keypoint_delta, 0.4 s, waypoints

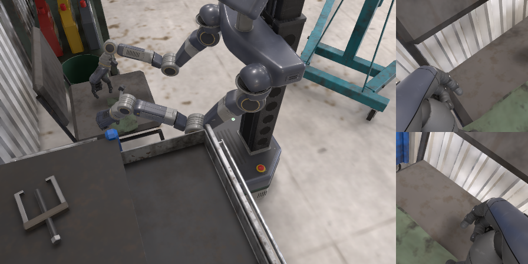R -471 1126 1173, 15 97 -18, -85 4 -52, 35, tips 15 12 124, 15 81 125, 6 43 74, -10 40 66, -22 39 59. L -407 1120 972, -5 95 30, 100 3 8, 40, tips 15 -9 125, 15 -84 125, 6 -44 74, -10 -40 66, -22 -39 59. Camera 1664, 0 77 63, 100 0 0

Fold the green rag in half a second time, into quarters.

R504480505493503515501501502t500500500i500500500m500500500r500500500l500500500 L536486498461509488456479509t500500500i500499500m500500500r500500500l501500500
